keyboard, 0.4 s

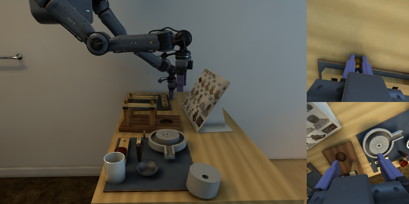R 127 259 1000, 0 100 0, -25 0 -97, 94. L 131 513 1628, 0 100 0, 2 0 -100, 17. Base. Camera 528, 0 32 95, 100 1 0

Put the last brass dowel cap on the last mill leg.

L> a1 r13 s3 x16
